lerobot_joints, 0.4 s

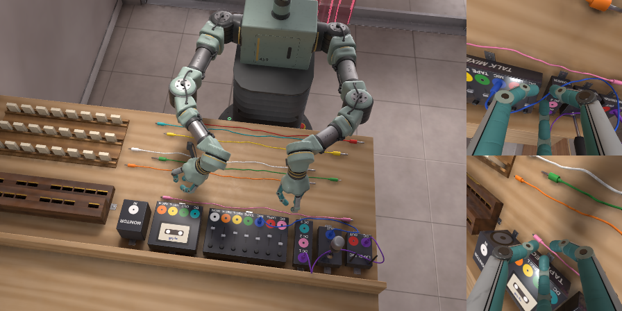R joints 96 18 -94 56 125 -143 -1, 638 -281 92, 0 -53 -85, 0 85 -53, 21, tips 0 -19 147, 16 10 146, -16 9 147. L joints 100 15 -94 61 117 -101 33, 681 107 104, 28 3 -96, -69 70 -17, 21, tips 0 18 147, 17 -9 147, -16 -9 147. Torso joints 226. Base. Camera 1317 -35 1511, -49 -5 -87, -12 99 1
{"right_j1.pos": 95.7, "right_j2.pos": 18.2, "right_j3.pos": -93.5, "right_j4.pos": 56.2, "right_j5.pos": 124.8, "right_j6.pos": -142.7, "right_j7.pos": -1.3, "right_grip.pos": 15, "right_thumb_x.pos": 0.0, "right_thumb_y.pos": -18.7, "right_thumb_z.pos": 146.9, "right_index_x.pos": 16.0, "right_index_y.pos": 9.5, "right_index_z.pos": 146.5, "right_middle_x.pos": -16.5, "right_middle_y.pos": 9.2, "right_middle_z.pos": 147.1, "left_j1.pos": 100.1, "left_j2.pos": 14.5, "left_j3.pos": -94.0, "left_j4.pos": 60.8, "left_j5.pos": 117.1, "left_j6.pos": -100.6, "left_j7.pos": 33.1, "left_grip.pos": 15, "left_thumb_x.pos": 0.0, "left_thumb_y.pos": 18.5, "left_thumb_z.pos": 146.7, "left_index_x.pos": 16.5, "left_index_y.pos": -9.1, "left_index_z.pos": 146.6, "left_middle_x.pos": -16.0, "left_middle_y.pos": -9.1, "left_middle_z.pos": 146.5, "t1.pos": 226.3, "forward.pos": 0.0, "left.pos": 0.0, "turn_left.pos": 0.0}

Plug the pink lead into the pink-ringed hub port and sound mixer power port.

{"right_j1.pos": 95.2, "right_j2.pos": 16.3, "right_j3.pos": -94.1, "right_j4.pos": 55.8, "right_j5.pos": 125.1, "right_j6.pos": -142.2, "right_j7.pos": 0.2, "right_grip.pos": 15, "right_thumb_x.pos": 0.0, "right_thumb_y.pos": -18.8, "right_thumb_z.pos": 146.9, "right_index_x.pos": 16.5, "right_index_y.pos": 9.8, "right_index_z.pos": 147.0, "right_middle_x.pos": -16.9, "right_middle_y.pos": 9.5, "right_middle_z.pos": 146.8, "left_j1.pos": 98.7, "left_j2.pos": 10.2, "left_j3.pos": -96.7, "left_j4.pos": 47.8, "left_j5.pos": 125.3, "left_j6.pos": -121.3, "left_j7.pos": 9.0, "left_grip.pos": 15, "left_thumb_x.pos": 0.0, "left_thumb_y.pos": 18.7, "left_thumb_z.pos": 146.7, "left_index_x.pos": 16.3, "left_index_y.pos": -9.1, "left_index_z.pos": 146.6, "left_middle_x.pos": -15.9, "left_middle_y.pos": -9.2, "left_middle_z.pos": 146.6, "t1.pos": 226.3, "forward.pos": 0.0, "left.pos": 0.0, "turn_left.pos": 0.0}
